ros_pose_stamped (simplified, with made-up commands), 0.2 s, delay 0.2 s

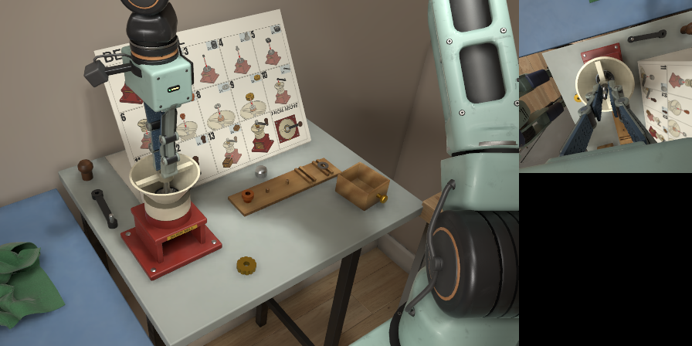R 491 140 183, 0 -1 -100, 100 3 0, 14. Base. Camera -117 405 679, 63 -47 -62, -57 -82 5
pose: {position: {x: 0.4910, y: 0.1399, z: 0.1831}, orientation: {x: 0.695, y: 0.719, z: -0.001, w: 0.003}}
gripper: {position: 0.0141}
base: {forward: 0.0000, left: 0.0000, turn_left: 0.000}

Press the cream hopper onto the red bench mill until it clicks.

pose: {position: {x: 0.4909, y: 0.1394, z: 0.1633}, orientation: {x: 0.695, y: 0.719, z: -0.005, w: 0.001}}
gripper: {position: 0.0140}
base: {forward: -0.0001, left: 0.0000, turn_left: 0.000}
